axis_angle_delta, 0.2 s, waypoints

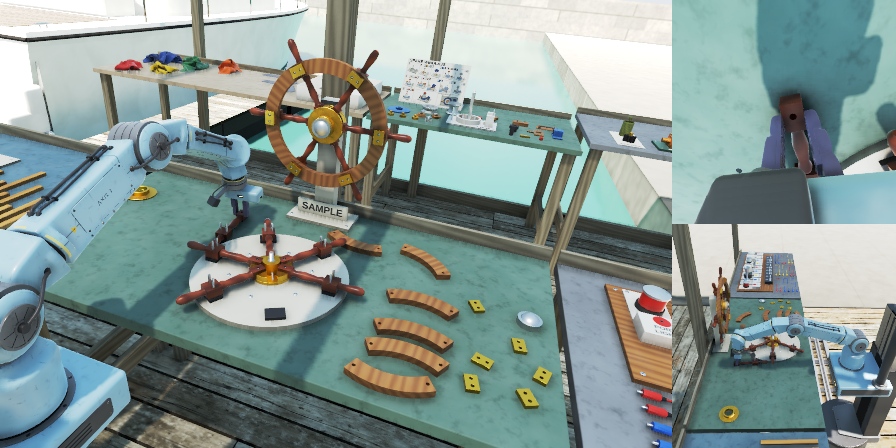R 779 23 29, 14 1 -99, 8 -100 0, 21. Base. Camera -250 -608 651, 84 26 -48, 34 -94 8

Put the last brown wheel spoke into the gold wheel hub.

position: -1.2 -1.1 6.3; rotation: 0.28 -0.62 -0.73 0.7; gripper: 0.0
base: 0.0 0.0 0.0
